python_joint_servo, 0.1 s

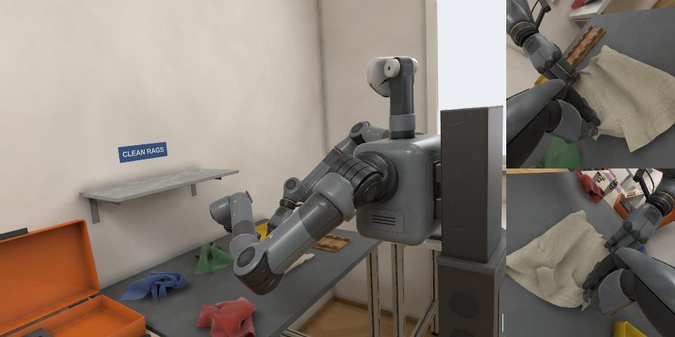R joints 94 54 -120 94 -25 25 92, 527 -34 39, 13 -1 -99, -3 100 -1, 0, tips 18 44 120, 25 58 124, 6 56 123, -13 53 121. L joints 27 44 -27 108 78 -78 -52, 533 130 40, 13 0 -99, 5 100 0, 0, tips 13 -41 124, 24 -49 124, 6 -52 125, -13 -48 121. Torso joints 609. Base. Camera -297 928 502, 69 -71 -13, -72 -69 -8
right.servo_j([1.633, 0.946, -2.086, 1.642, -0.444, 0.441, 1.607])
right.gripper.move(0.000)
right.move_thumb(0.018, 0.044, 0.120)
right.move_index(0.025, 0.058, 0.124)
right.move_middle(0.006, 0.056, 0.123)
right.move_ring(-0.013, 0.053, 0.121)
left.servo_j([0.480, 0.768, -0.471, 1.893, 1.367, -1.364, -0.912])
left.gripper.move(0.000)
left.move_thumb(0.013, -0.041, 0.124)
left.move_index(0.024, -0.049, 0.124)
left.move_middle(0.006, -0.052, 0.125)
left.move_ring(-0.013, -0.048, 0.121)
torso.move(0.609)
base.move(0.000, 0.000, 0.000)

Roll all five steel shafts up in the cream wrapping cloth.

right.servo_j([1.666, 0.968, -2.106, 1.696, -0.476, 0.388, 1.625])
right.move_thumb(0.021, 0.065, 0.110)
right.move_index(0.024, 0.042, 0.118)
right.move_middle(0.006, 0.049, 0.120)
left.servo_j([0.448, 0.787, -0.457, 1.950, 1.342, -1.337, -0.910])
left.move_thumb(0.021, -0.074, 0.107)
left.move_index(0.022, -0.031, 0.115)
left.move_middle(0.006, -0.041, 0.119)
left.move_ring(-0.012, -0.048, 0.121)
